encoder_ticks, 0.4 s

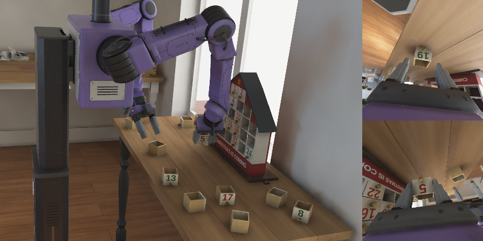R joints 120 8 21 108 61 -17 -132, 449 -29 890, 6 57 -82, -99 11 0, 49. L joints 116 33 6 141 -41 38 -72, 293 144 853, 28 -51 -82, 88 47 1, 66. Torso joints 820. Base. Camera -223 -1455 1505, 35 88 -33, 94 -34 9
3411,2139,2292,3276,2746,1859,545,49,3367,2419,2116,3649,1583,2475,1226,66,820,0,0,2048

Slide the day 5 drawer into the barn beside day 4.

3369,2315,2453,3335,2723,2184,500,39,3366,2419,2117,3649,1584,2474,1227,66,819,0,0,2048
